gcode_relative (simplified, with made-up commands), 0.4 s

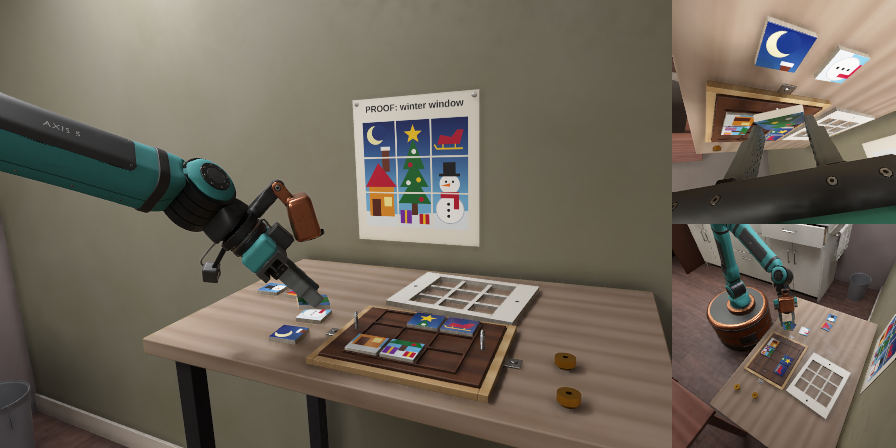R 723 -376 77, 35 -58 -73, 85 52 -1, 47. Camera 93 -699 326, 90 39 -20, 39 -92 -6

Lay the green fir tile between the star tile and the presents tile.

G91 G1 X4.2 Y-47.7 Z-0.4 A1.0 B0.8 C15.9 S41.2
